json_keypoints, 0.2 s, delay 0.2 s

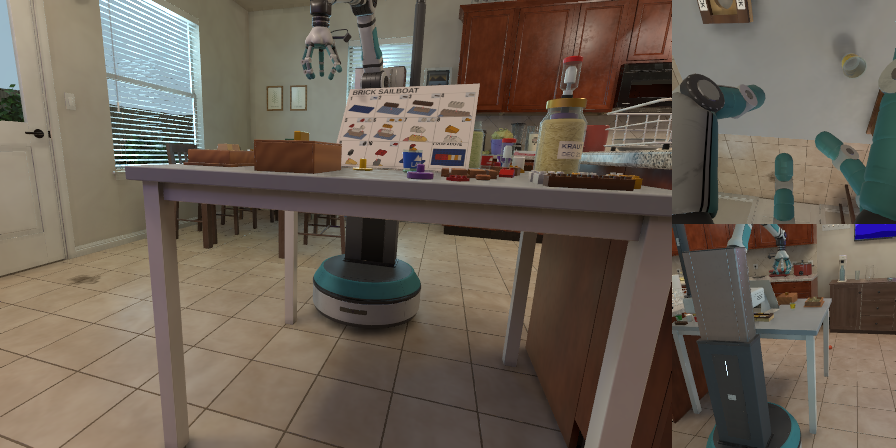R 611 -87 1154, -13 -4 -99, 56 -83 -4, 60, tips 0 -38 146, 112 -37 130, 22 30 146, -22 30 147, -110 -36 132. Base. Camera 1832 358 888, -94 -28 -21, -29 96 3
{"arm": {"points": [626.9, -81.7, 1273.3, 588.5, -53.7, 1156.1, 633.2, -119.6, 1152.8], "thumb": [0.0, -38.4, 146.5], "index": [112.2, -36.6, 129.8], "middle": [22.1, 30.4, 146.4], "ring": [-22.0, 30.3, 146.7], "little": [-110.3, -35.7, 131.6]}, "base": [0.0, 0.0, 0.000]}

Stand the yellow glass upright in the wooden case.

{"arm": {"points": [644.3, -84.4, 1242.2, 605.0, -57.4, 1125.1, 651.5, -122.3, 1121.7], "index": [112.8, -36.7, 129.1], "middle": [22.4, 30.3, 146.4], "ring": [-22.0, 30.5, 146.8], "little": [-114.1, -36.9, 127.7]}, "base": [0.3, 0.1, -0.001]}
